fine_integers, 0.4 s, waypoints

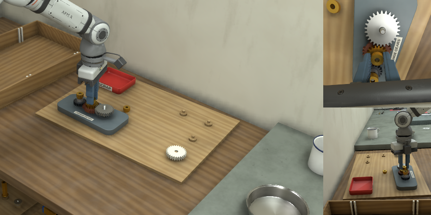R 598 -126 79, 0 0 -100, -96 -29 0, 20. Base. Camera -466 -998 948, 72 43 -54, 55 -83 9
59786,-12574,7906,25232,-18696,-78,2031,0,0,0

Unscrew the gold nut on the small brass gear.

59799,-12575,7938,29103,-11885,-29,3532,0,-5,3
